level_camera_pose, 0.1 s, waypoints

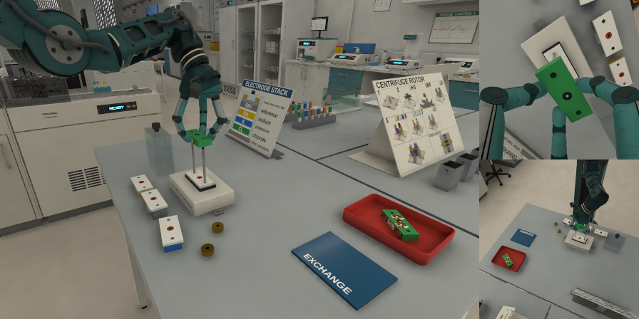R -92 216 637, -4 100 -1, -88 -3 48, 38, tips 0 -25 150, 29 17 153, -20 12 150. Base. Camera 385, 0 41 91, 100 0 0
R477554409496600499412497548038t500500500i500500500m500500500 B500500500

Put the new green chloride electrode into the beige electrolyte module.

R477557409495600498412497548024t500505498i484491494m507495496
